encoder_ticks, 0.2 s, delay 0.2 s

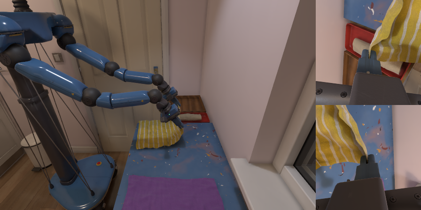R joints -2 48 47 -1 -59 -88, 827 -190 963, 59 0 -81, 81 0 59, 2. L joints -16 56 31 -12 -53 -70, 827 45 961, 59 0 -81, -81 0 -59, 2. Torso joints 703. Base. Camera 767 -930 1504, -7 87 -48, 100 5 -5
2021,2595,2583,2032,1379,1052,2,1871,2689,2397,1914,1450,1252,2,703,0,0,2048

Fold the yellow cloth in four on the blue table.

2025,2525,2736,2045,1296,1026,3,1859,2574,2640,1913,1320,1253,3,703,0,0,2048
